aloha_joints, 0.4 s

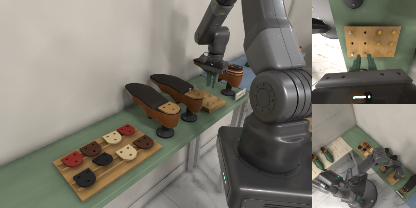R joints 71 46 93 1 41 -123, 155 -472 91, 1 1 -100, 78 -63 0, 20. Torso joints 508. Camera 305 464 519, 10 -86 -50, -99 -12 0
[1.238, 0.811, 1.615, 0.009, 0.717, -2.139, 0.18, 0.508]

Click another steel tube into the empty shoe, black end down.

[1.249, 0.869, 1.591, 0.004, 0.678, -2.147, 0.18, 0.508]
